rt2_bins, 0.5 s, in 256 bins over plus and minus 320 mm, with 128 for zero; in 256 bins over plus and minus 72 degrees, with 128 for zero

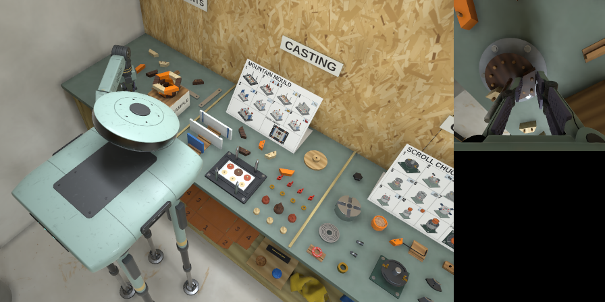R 495 559 62, 0 0 -100, 86 -50 0, 26. Base. Camera -249 -577 1318, 49 33 -81, 61 -79 5

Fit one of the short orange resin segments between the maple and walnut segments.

0 127 128 165 128 128 128 199 128 128 128
